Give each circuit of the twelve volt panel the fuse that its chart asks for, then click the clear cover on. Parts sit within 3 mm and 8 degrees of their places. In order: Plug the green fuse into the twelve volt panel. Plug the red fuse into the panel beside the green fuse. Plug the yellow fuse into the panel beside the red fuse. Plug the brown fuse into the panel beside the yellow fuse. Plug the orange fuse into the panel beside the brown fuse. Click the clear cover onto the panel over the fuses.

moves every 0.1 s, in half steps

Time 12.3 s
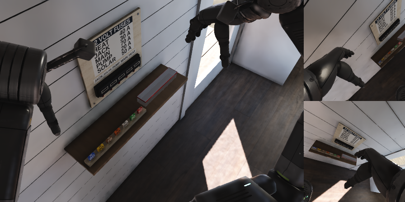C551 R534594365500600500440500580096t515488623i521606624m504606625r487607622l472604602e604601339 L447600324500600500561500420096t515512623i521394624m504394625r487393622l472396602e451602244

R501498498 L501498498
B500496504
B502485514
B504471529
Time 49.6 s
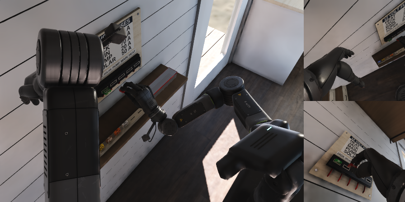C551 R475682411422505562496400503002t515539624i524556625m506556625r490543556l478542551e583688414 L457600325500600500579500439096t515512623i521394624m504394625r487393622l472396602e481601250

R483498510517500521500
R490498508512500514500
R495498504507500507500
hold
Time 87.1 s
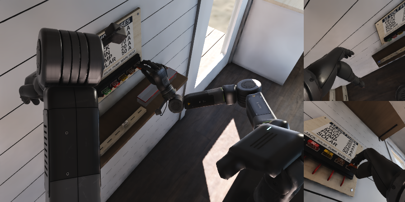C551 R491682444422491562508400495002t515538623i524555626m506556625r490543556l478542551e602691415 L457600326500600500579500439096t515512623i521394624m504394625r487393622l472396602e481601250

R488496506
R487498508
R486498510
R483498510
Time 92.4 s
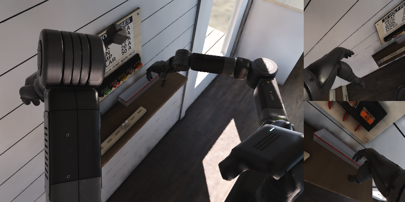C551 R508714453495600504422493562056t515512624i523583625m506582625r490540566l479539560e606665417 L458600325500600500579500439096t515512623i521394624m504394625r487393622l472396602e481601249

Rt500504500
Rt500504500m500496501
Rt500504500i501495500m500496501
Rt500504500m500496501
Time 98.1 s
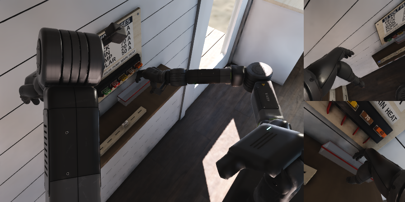C551 R495716448473594521426465558069t515505625i524588626m507589625r490540566l479539559e605671417 L457600326500600500579500439096t515512623i521394624m504394625r487393622l472396602e481601250

R500508497
R500508497
R500508497
hold
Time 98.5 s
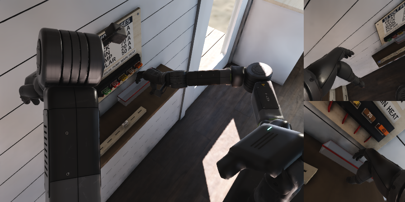C551 R494717448472593522426464557069t515505625i524588626m507589625r490540566l479539559e605671417 L457600325500600500579500439096t515512623i521394624m504394625r487393622l472396602e481601250

R506504495
R512504489
R520502482
R529502476
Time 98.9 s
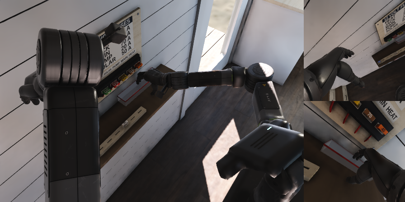C551 R496717446471593522426464557071t515505625i524589626m507592625r490540566l479539559e606671417 L457600326500600500579500439096t515512623i521394624m504394625r487393622l472396602e481601250

R534502472m499496501
R537502472
R533502474m499495500
R528502478m500494500
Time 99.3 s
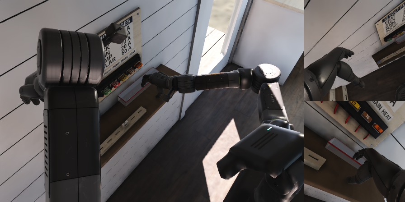C551 R502717441471593522426464557071t515505625i524589626m506592626r490540566l479539559e613672416 L458600325500600500579500439096t515512623i521394624m504394625r487393622l472396602e481601249

R520496485m500493500
R511486491498502496500m500494500
R502476497494500491500m500498500
R496470502489500485500m500502500
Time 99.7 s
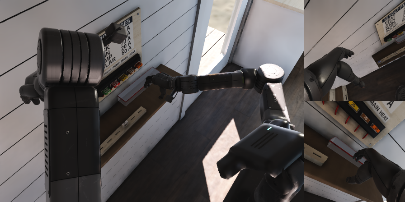C551 R505716440473594522426465558067t515505625i524589626m506585626r490540566l479539559e615671416 L457600326500600500579500439096t515512623i521394624m504394625r487393622l472396602e481601250

R490466508485500480500m500504500
R483464510481500475500e453466508
R481466509481500475500e444466507
R484472509483500479500e451472504
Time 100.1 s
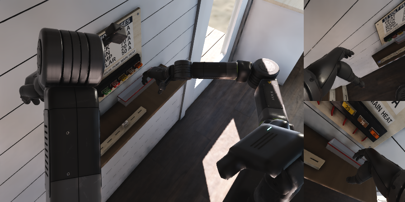C551 R503710441487599511422483561069t515505625i524588626m506588626r490540566l479539559e606665417 L457600326500600500579500439096t515512623i521394624m504394625r487393622l472396602e481601250

R489482505487500484500
R496492502489500488500
R498494499
R500496497498500496500
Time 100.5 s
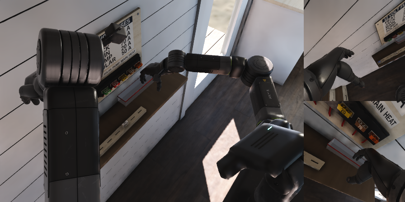C551 R501708442497600502421497562069t515505625i524589626m506589626r490540566l479539559e601663417 L457600326500600500579500439096t515512623i521394624m504394625r487393622l472396602e481601249

hold
hold
hold
R498500499505500506500
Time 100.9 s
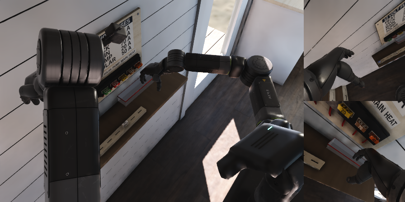C551 R501708442499600501421498561069t515505625i524589626m506589626r490540566l479539559e600662417 L457600326500600500579500439096t515512623i521394624m504394625r487393622l472396602e481601249

R496504502509500511500
R488512511515502518500
R479520517517502521500
R473528518518500523500
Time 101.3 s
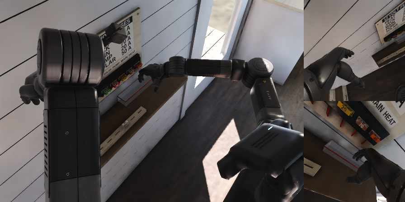C551 R499710444488599510423485561069t515505625i524589626m506589626r490540566l479539559e602665417 L458600325500600500579500439096t515512623i521394624m504394625r487393622l472396602e481601249

R474530516518500523500
R482524512515500520500
R492518504511500515500
R497514500
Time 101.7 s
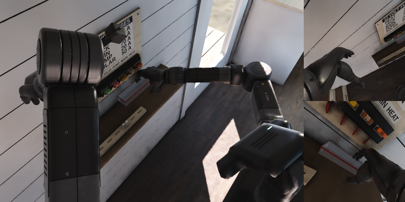C551 R494716448475595520426468559069t515505625i524588626m506589626r490540566l479539559e603670417 L457600326500600500579500439096t515512623i521394624m504394625r487393622l472396602e481601249

R500514497
R498512499
R500512497
hold
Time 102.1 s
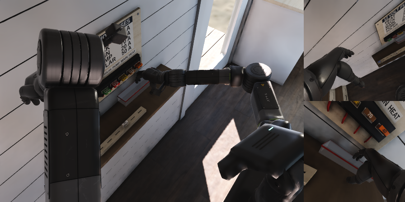C551 R494717448474594521426466558069t515505625i524589626m506589625r490540566l479539559e603671417 L458600325500600500579500439096t515512623i521394624m504394625r487393622l472396602e481601249

R502510497
R507510493
R514510488m501499501
R520508482m501497501
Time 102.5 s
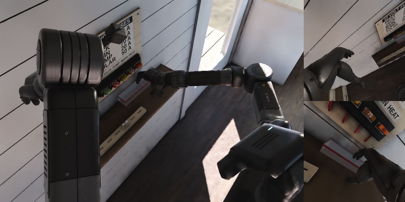C551 R496717447473594521426466558073t515505625i524590625m506594625r490540566l479539559e605672417 L457600325500600500579500439096t515512623i521394624m504394625r487393622l472396602e481601249

R526508477e521496498
R530506475m501491500e524494497
R531506473i499497500m500490500e527496497
R530506475m500489500e529498496
